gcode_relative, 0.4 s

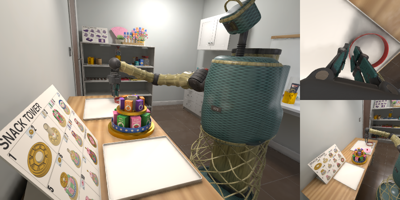R 487 -685 74, 0 0 -100, -100 4 0, 15. Camera 1007 442 400, -58 -76 -29, -80 60 5

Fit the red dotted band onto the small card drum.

G91 G1 X-0.2 Y-0.1 Z-4.6
